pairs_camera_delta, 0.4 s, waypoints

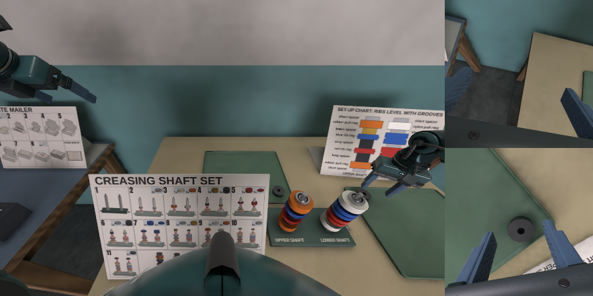R 536 142 522, 0 75 66, -86 -34 38, 58. L -409 -133 400, 0 19 98, 100 0 0, 110. Base. Head 0 41. Camera 1361, 0 -75 -66

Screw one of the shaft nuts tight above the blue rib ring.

R: position x=+15 y=+34 z=+59 rotation rx=-0.4 ry=+4.8 rz=+3.7 | L: position x=+0 y=+0 z=+0
